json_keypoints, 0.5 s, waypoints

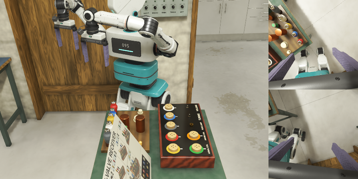R 254 -359 1146, 0 0 -100, 0 -100 0, 128. L 369 -55 1138, 0 0 -100, 0 -100 0, 128. Base. Camera 1426 815 1724, -74 -45 -50, -49 87 -5
{"right": {"points": [254.3, -359.2, 1265.7, 254.3, -285.2, 1145.8, 254.5, -433.2, 1145.7]}, "left": {"points": [369.1, -54.8, 1258.1, 369.2, -128.9, 1138.2, 369.0, 19.1, 1138.1]}, "base": [0.0, 0.0, 0.000]}

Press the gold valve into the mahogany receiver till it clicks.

{"right": {"points": [254.3, -359.3, 1265.7, 254.3, -285.2, 1145.7, 254.5, -433.2, 1145.7]}, "left": {"points": [390.7, -28.1, 1238.1, 391.4, -82.1, 1118.1, 390.3, 25.9, 1118.1]}}
